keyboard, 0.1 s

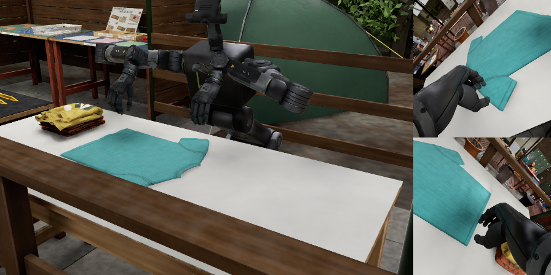R -319 501 1580, 0 100 -1, -52 -1 -85, 29, tips 14 25 125, 21 69 126, 4 68 125, -13 69 122, -28 71 109. L -18 501 1464, -1 100 0, 57 1 82, 29, tips 15 -25 124, 21 -69 126, 4 -69 125, -13 -70 122, -28 -72 109. Base. Camera 600, 0 36 93, 100 -1 0

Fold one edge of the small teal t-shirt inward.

R> d1 f7 w2 e1 L> d2 f7 w3 x1
